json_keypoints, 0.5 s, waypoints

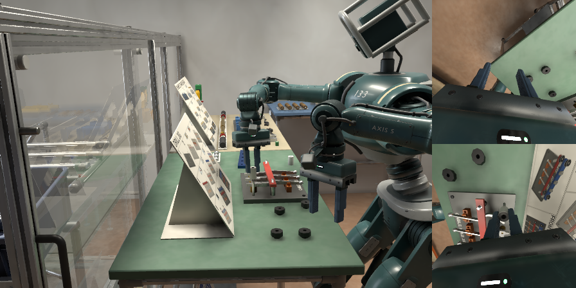R 428 -8 106, -3 11 -99, 97 26 0, 19. L 297 402 133, 0 0 -100, 62 -79 0, 56. Base. Camera 505 1224 493, 3 -97 -24, -100 -2 -4
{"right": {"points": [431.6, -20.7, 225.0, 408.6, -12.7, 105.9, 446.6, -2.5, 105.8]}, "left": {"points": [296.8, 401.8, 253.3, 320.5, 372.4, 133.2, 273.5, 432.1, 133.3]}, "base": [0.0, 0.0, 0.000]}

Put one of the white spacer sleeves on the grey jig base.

{"right": {"points": [438.4, -18.7, 213.0, 420.4, -9.4, 94.3, 439.7, -4.1, 93.4]}, "left": {"points": [297.0, 401.0, 253.1, 320.7, 371.7, 133.0, 273.6, 431.3, 133.2]}, "base": [-0.2, 0.6, 0.000]}
